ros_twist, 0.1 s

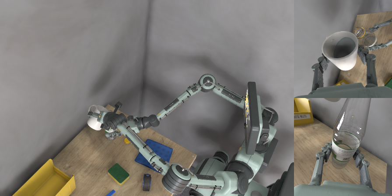R 746 229 68, 78 53 -34, 56 -83 0, 60. L 764 288 219, 68 -27 -68, -71 -46 -53, 77. Camera 139 961 1402, 32 -58 -75, -84 -55 7

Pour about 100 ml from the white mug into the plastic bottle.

right_twist: {linear: {x: 0.000, y: 0.000, z: 0.000}, angular: {x: 0.00, y: 0.00, z: 0.00}}
right_gripper: {position: 0.057}
left_twist: {linear: {x: -0.002, y: -0.025, z: 0.010}, angular: {x: 0.19, y: -0.04, z: -0.06}}
left_gripper: {position: 0.068}
